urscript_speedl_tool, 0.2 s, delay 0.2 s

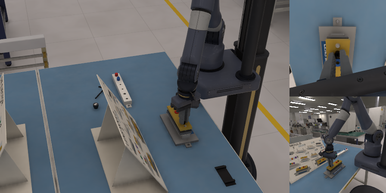R 168 1025 1277, -1 100 0, -83 -1 -56, 12. Base. Camera 1910, 1 58 81, 100 -1 0

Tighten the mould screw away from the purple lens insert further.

speedl(in_tool([0.000, 0.000, 0.000, 0.01, -0.01, 0.01]), a=5)
rq_move(192)
set_base([0.000, 0.000, 0.00])
